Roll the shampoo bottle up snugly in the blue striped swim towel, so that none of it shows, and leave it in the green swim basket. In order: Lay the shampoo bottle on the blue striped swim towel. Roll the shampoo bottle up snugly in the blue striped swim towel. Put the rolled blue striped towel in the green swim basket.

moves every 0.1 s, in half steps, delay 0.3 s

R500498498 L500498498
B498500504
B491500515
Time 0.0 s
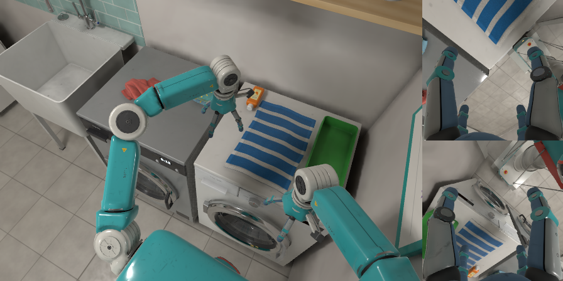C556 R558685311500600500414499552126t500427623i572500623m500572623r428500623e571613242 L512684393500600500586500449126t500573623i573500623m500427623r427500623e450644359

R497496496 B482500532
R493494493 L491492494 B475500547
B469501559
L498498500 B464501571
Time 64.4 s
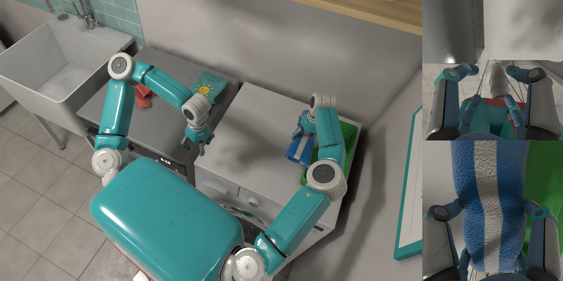C556 R603726405504600508530506405096t500444623i550500623m500553623r450500623e586675329 L491717389500600500594500533060t500537623i537500623m500463623r463500623e431662428

R559516467
R546526475
R535534479
R525538483
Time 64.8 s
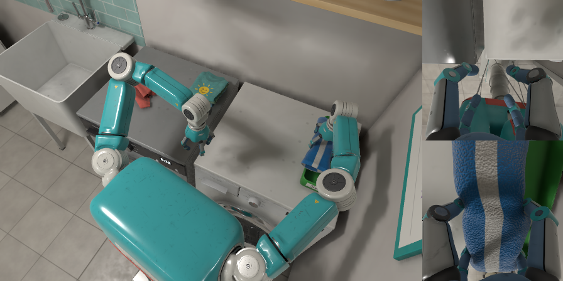C556 R619728396504600508530506405096t500444623i550500623m500553623r451500623e591678324 L491717389500600500594500533060t500537623i537500623m500463623r463500623e431662428

R520538488
R517536491
R515532491
R512528490
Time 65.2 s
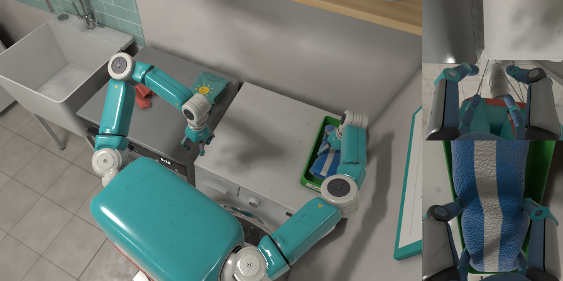C556 R626737393504600508530506405096t500444623i550500623m500553623r451500623e594683322 L491717389500600500594500533060t500537623i537500623m500463623r463500623e431662428

R509520492
R503510495
hold
hold
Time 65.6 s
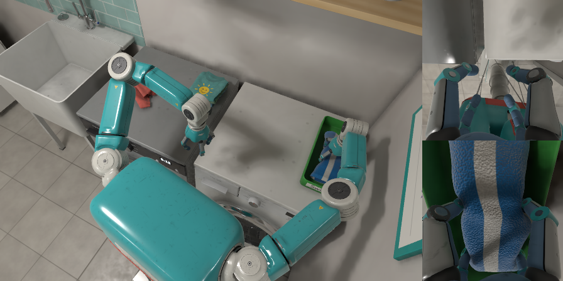C556 R630744391504600508530506405096t500444623i550500623m500553623r451500623e596686322 L491717389500600500594500533060t500537623i537500623m500463623r463500623e431662428

hold
Rr532500494
Rt500514502i480500500m500477500r520500500
Rt500496503i504500503m500501504r496500504
Rt500484501i520500501m500517501r480500501
Rt500486499i522500498m500520498r478500498
Rt500488497i518500496m500518496r480500495
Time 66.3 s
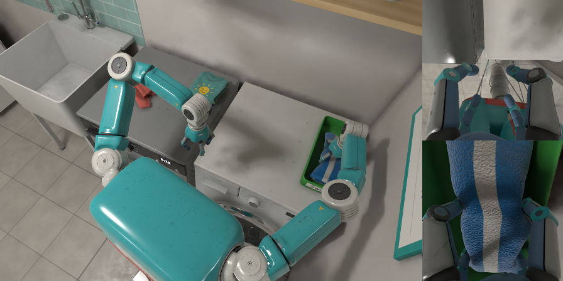C556 R630745391504600508530506405097t500443623i551500624m500554624r450500624e596686322 L491717389500600500594500533060t500537623i537500623m500463623r463500623e431662428

Rt500493497i507500498m500508498r489500497
Rt500497498i501500499m500501499r498500499
Rt500501500i498500500r503500501
Rt500503501m500499500
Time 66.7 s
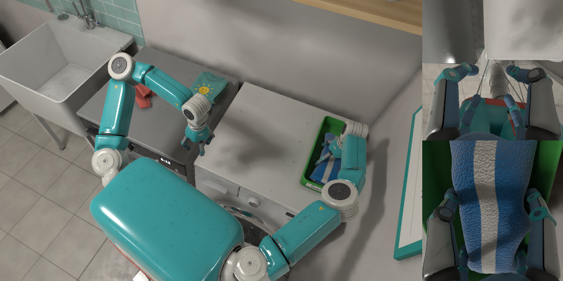C556 R630745391504600508531506405126t500426623i574500623m500574623r426500623e596687322 L491717389500600500594500533060t500537623i537500623m500463623r463500623e431662428

hold
Rt500501501r501500500
hold
hold
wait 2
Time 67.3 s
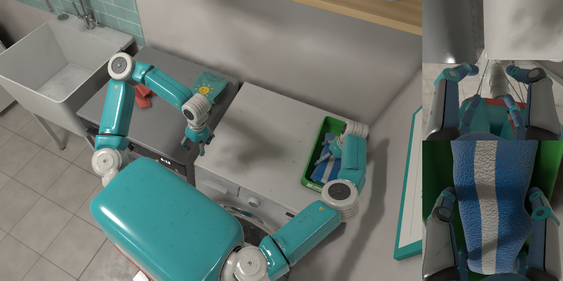C556 R630745391504600508531506405126t500427623i573500623m500573623r428500623e596687322 L491717389500600500594500533060t500537623i537500623m500463623r463500623e431662428

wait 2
R498494498
R497474496
R497452494
R497440494e494470499
R495440495e492468499
R493440495
R487442494
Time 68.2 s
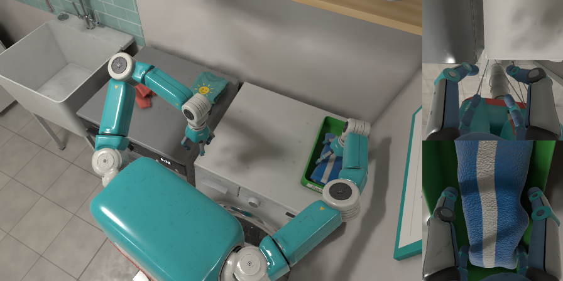C556 R630739390504600508530506405126t500427623i573500623m500573623r428500623e595682321 L491717389500600500594500533060t500537623i537500623m500463623r463500623e431662428

R465446498
R442450505
R420456509
R405462512
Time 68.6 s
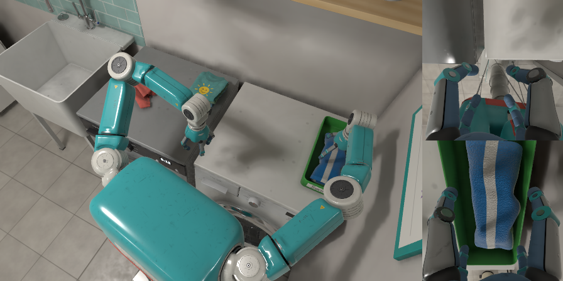C556 R627727389504600508530506405126t500427623i573500623m500573623r428500623e594675319 L491717389500600500594500533060t500537623i537500623m500463623r463500623e431662428

R399466513
R397468513
R397468513e473464507
R401468512
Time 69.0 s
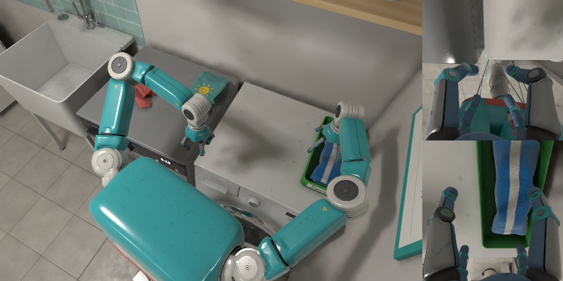C556 R609718392504600508531506405126t500427623i573500623m500573623r428500623e592667317 L491717389500600500594500533060t500537623i537500623m500463623r463500623e431662428

R417472511
R438478507
R468488502
R490494500
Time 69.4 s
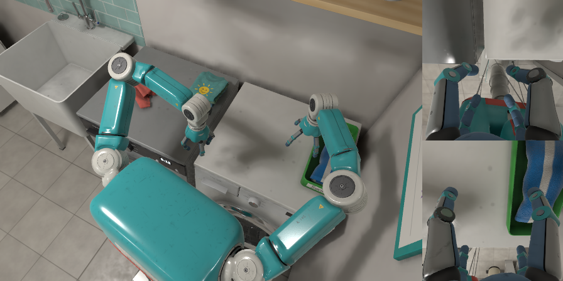C556 R588712395505600508531506405126t500427623i573500623m500573623r428500623e586660319 L491717389500600500594500533060t500537623i537500623m500463623r463500623e431662428

hold
hold
hold
hold
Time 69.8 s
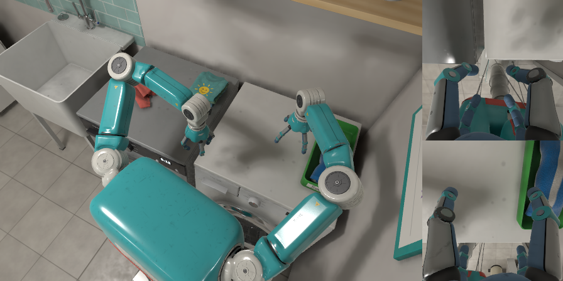C556 R582710396504600508530506405126t500427623i573500623m500573623r428500623e585659320 L491717389500600500594500533060t500537623i537500623m500463623r463500623e431662428

hold
hold
hold
hold
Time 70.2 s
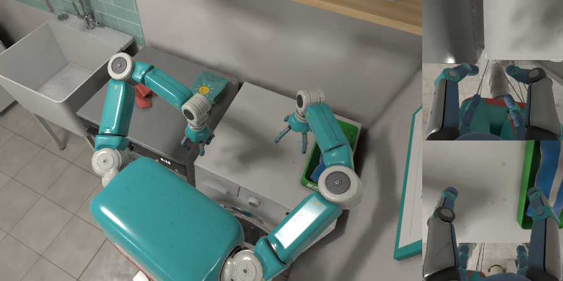C556 R582710396504600508531506405126t500427623i573500623m500573623r428500623e585659320 L491717389500600500594500533060t500537623i537500623m500463623r463500623e431662428

hold
hold
hold
hold
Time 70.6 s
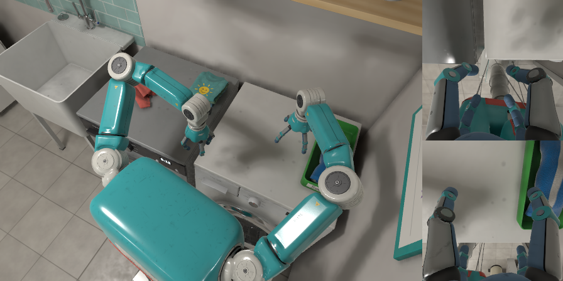C556 R582710396504600508531506405126t500427623i573500623m500573623r428500623e585660320 L491717389500600500594500533060t500537623i537500623m500463623r463500623e431662428

done
